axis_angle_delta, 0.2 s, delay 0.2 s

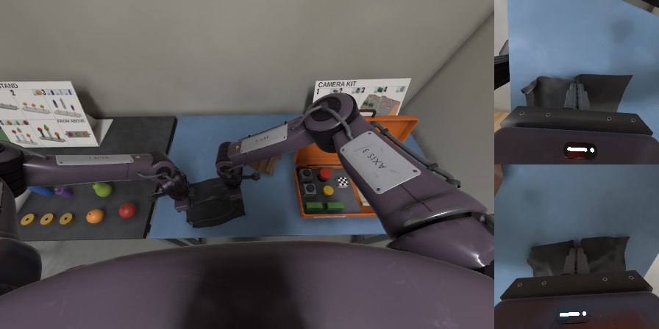R 414 36 13, 0 0 -100, -98 -18 0, 2. L 382 223 13, 1 0 -100, 98 17 1, 2. Base. Head -3 58. Camera 123 -2 730, 52 -3 -85, -5 -100 0

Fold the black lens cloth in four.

right position: 0.0 -0.1 0.7; rotation: -0.24 0.36 0.90 0.3; gripper: 0.4
left position: -0.1 0.1 0.8; rotation: 0.84 0.54 -0.10 0.2; gripper: 0.3
base: 0.0 0.0 0.0
head: 0.0 -0.1
